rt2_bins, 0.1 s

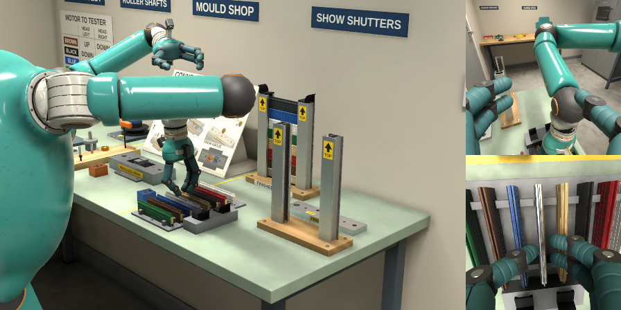R 419 -175 57, 10 -1 -100, 98 -16 10, 12, tips 0 -14 144, 12 14 145, -12 15 146. L 477 -133 375, -47 -86 -21, -87 49 -6, 70, tips 0 44 146, 12 -43 147, -12 -43 147. Base. Camera -780 -1282 652, 75 59 -29, 62 -79 0

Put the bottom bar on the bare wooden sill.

0 128 128 124 128 128 128 254 128 134 125 128 123 126 128 123 126 128 128 128 128 128 128 113 128 128 128 128 128 128 128 128 128 128 128 128
